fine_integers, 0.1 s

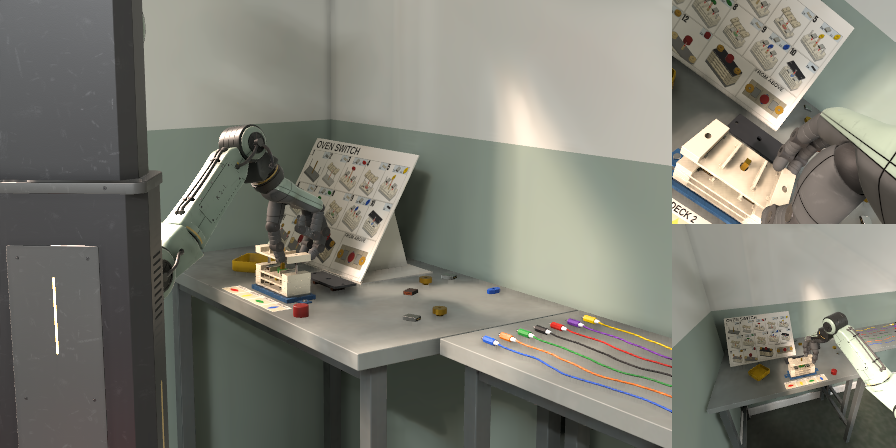R 490 -257 97, 5 0 -100, 62 -79 3, 44, tips 19 23 148, 31 83 150, 9 89 150, -14 52 67. Base. Camera -1562 -491 545, 98 7 -19, 7 -100 0
49023,-25678,9705,29581,10189,691,4399,1885,2271,14848,3104,8296,14982,884,8863,15014,-1363,5201,6749,0,0,0

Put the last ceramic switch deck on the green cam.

49025,-25578,9257,29585,10193,721,2934,2370,6676,13347,2821,6299,14377,765,6170,13921,-1362,5210,6752,1,0,0
